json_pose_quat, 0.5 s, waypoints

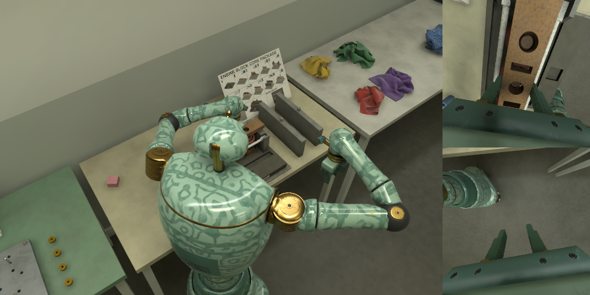R 349 -326 1108, 0 -2 -100, 93 -36 1, 42. L 479 149 991, 0 2 -100, -50 -87 -2, 56. Base. Camera -532 -335 2221, 57 31 -76, 43 -90 -4
{"right": {"position": [0.349, -0.326, 1.108], "rotation": [0.009, 0.826, 0.564, -0.005], "gripper": 0.042}, "left": {"position": [0.479, 0.149, 0.991], "rotation": [0.009, -0.966, 0.257, 0.001], "gripper": 0.056}, "base": [0.000, 0.000, 0.000]}

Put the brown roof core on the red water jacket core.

{"right": {"position": [0.349, -0.327, 1.108], "rotation": [0.011, 0.823, 0.568, -0.003]}, "left": {"position": [0.479, 0.149, 0.974], "rotation": [0.009, -0.967, 0.256, 0.001], "gripper": 0.044}, "base": [0.000, 0.000, -0.001]}
